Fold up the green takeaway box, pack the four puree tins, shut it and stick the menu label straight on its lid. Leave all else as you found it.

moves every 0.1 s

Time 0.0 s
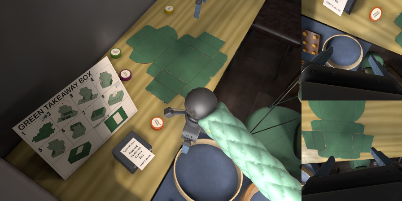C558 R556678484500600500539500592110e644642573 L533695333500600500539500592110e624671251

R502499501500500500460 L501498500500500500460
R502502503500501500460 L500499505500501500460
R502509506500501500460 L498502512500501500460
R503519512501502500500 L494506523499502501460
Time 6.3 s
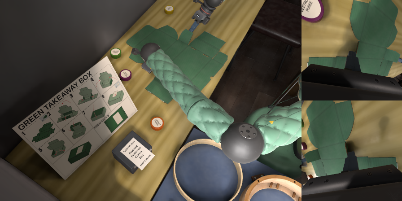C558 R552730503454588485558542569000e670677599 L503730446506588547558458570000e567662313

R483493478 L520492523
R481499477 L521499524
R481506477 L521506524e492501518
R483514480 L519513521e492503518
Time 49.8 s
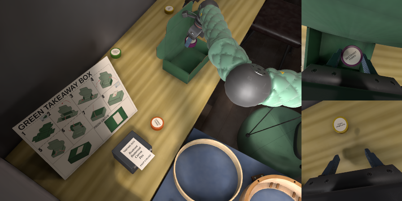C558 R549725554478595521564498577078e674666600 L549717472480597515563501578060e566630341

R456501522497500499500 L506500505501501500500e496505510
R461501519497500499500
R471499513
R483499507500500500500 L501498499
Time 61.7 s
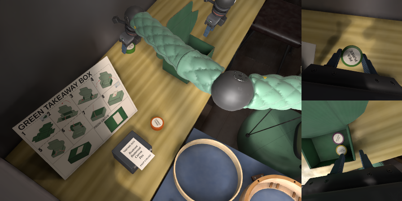C558 R571706480487599510563500577034e648653580 L474709453480597516564500577060e562641343

R522470542494500493466 L535463468e513486465
R521471539495500493500 L535463468e514488466
R519474535496500494500 L535463467e516490465
R514481525497500496500 L535464468e516492468
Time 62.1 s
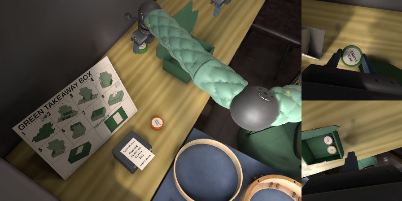C558 R580693497497600502563501577000e663652591 L489694438480597516564500577060e570634323

R509488516498500497500 L534468472e515494472
R504494509 L534478480e512496478
L535491492e507498487
L535509508
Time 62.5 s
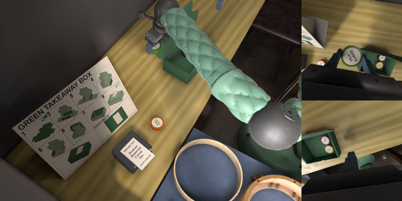C558 R582690501499600500563501577000e667652594 L503685430480597517564500577060e577631311

R501499501 L534523519
L534533526
L534535529e488505519
L535536530e488502523
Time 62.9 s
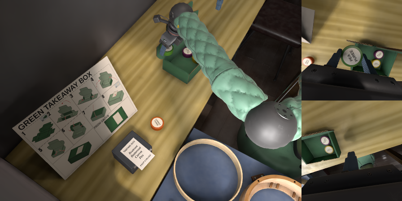C558 R582691502500600500563500577000e667652594 L517699440480597516564500577060e575633314

L535535529
L531532526
L527528523
L521520517
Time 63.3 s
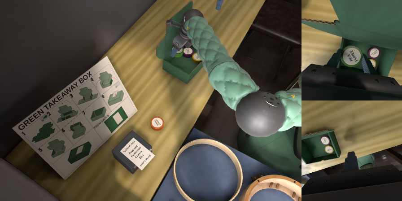C558 R582690501500600500563500577000e666652594 L531714451480597516564500577060e571634322

L514511511e493502515
L507504505
L503500501
hold
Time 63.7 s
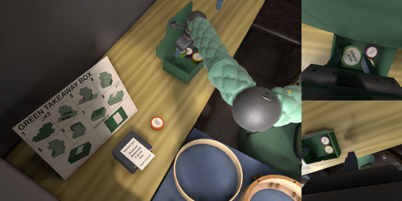C558 R582690501499600500563500577000e666652594 L534718454481597516564500577060e570634325

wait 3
L501498500
hold
hold
L500508501
L498520502
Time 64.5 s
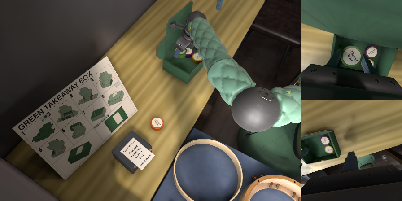C558 R582690501499600500563500577000e666652594 L534719454481597516564500577060e569635325

L496532504e489517514
L496538504e488519517
L498535503500500501500e489519515
L499527502e491516512
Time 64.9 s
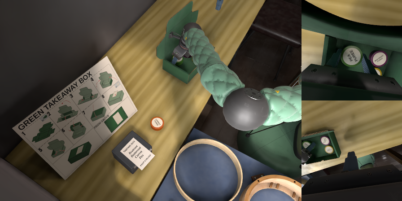C558 R581691501500600500563500577000e666652594 L532735456480597516564500577060e566641329

L500517501e494510508
L501510500500500500511
hold
hold
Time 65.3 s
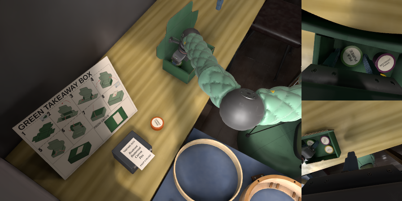C558 R582690501499600500563500577000e666652594 L532741456480597516564500577071e564644330

L501498500
hold
hold
L502493499
L504486498
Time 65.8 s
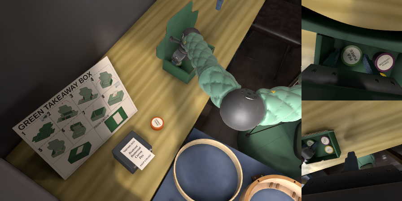C558 R582691501500600500563500577000e666652594 L532739456480597516564500577071e565643330

L505474495
L506465492e506489492
L505460489e509485488
L504460484500499500500
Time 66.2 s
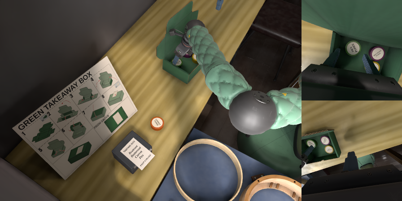C558 R582690501499600500563500577000e666652594 L534724452480597516564500577071e569638324

L499469474500497500500
L493481464500495500508
L488494454500493500500e513508467
L485501447500492500500e515510465
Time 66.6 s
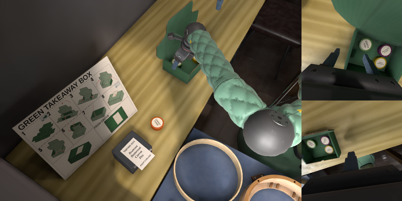C558 R582691501500600500563500577000e666652594 L530718435479597515557500582079e575638310

L484504444499492500500e516515463
L484505444499492500500e516517465
L485505446500492500500e517517467
L485505446500491500500e517526466
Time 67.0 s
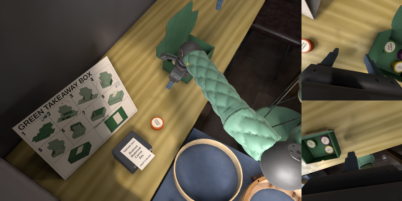C558 R582690501499600500563500577000e666652594 L522721410477597512546499589079e584644291

L484505445499491500500e517532466
L483506444499492500500e518527470
L484505444500492501500e520519473
L485505446500492501500
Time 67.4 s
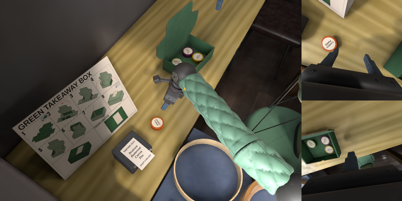C558 R582690501500600500563500577000e667652594 L515724385476597510535499594079e595656275

L486503451499492500500
L488504457499493500500
L492502469499495500500
R501499501 L495500481500497500500
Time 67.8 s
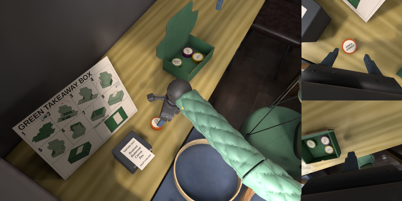C558 R582690501500600500563500577000e667652594 L510726369475597507526500597079e602663267

L498499492e499498501
hold
hold
hold
L501498500
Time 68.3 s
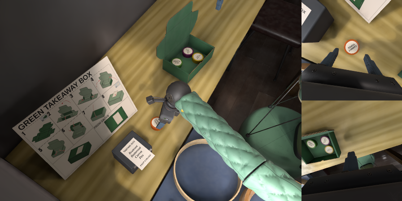C558 R582691501500600500563500577000e667652594 L509727367475597507525500597079e603663266

hold
L501499500
L499507501
L496517502
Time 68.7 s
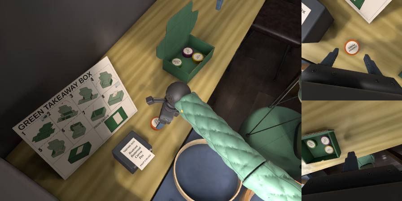C558 R582691501500600500563500577000e667652594 L509727367475597507525500597079e603663266

L493525503e487507510
L493528502e487510510
L495522502
L498512502
